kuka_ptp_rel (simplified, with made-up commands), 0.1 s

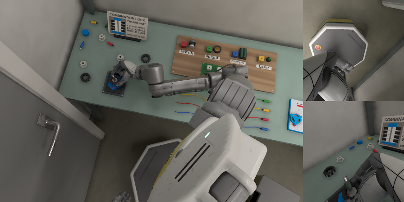R joints -7 40 -32 118 -6 -44 109, 525 -245 841, 38 62 -69, 81 -59 -8, 27, tips 13 19 134, 17 75 135, 7 49 68, -11 47 60. L joints -22 34 -15 89 -95 78 -108, 216 181 728, -13 -99 2, 16 -1 99, 104, tips 9 10 133, 25 -112 135, 6 -113 135, -11 -113 131. Torso joints 794. Base. Camera 162 35 1920, 14 -25 -96, -85 -52 1

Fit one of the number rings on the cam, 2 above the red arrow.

R: PTP_REL {A1 -0.03, A2 -0.06, A3 0.00, A4 -0.05, A5 -0.06, A6 0.06, A7 -0.02}
R: GRIP(11.3)
